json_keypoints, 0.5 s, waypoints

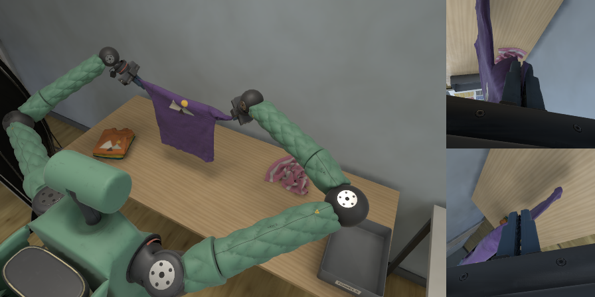R 766 -89 509, 36 49 -79, -44 -66 -61, 4. L 759 418 508, 36 -50 -79, 93 11 35, 3. Base. Camera -175 -547 1332, 63 34 -70, 49 -87 1
{"right": {"points": [723.2, -148.2, 604.3, 771.1, -81.4, 516.1, 760.7, -97.0, 501.7]}, "left": {"points": [715.4, 478.2, 601.9, 769.4, 419.1, 511.8, 748.0, 416.5, 503.6]}, "base": [0.0, 0.0, 0.000]}

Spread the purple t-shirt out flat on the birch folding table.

{"right": {"points": [723.3, -150.6, 604.3, 771.6, -83.3, 516.6, 760.5, -99.9, 501.4]}, "left": {"points": [715.1, 476.3, 602.8, 769.6, 417.4, 512.8, 747.2, 414.7, 504.2]}, "base": [3.9, 39.1, 0.003]}
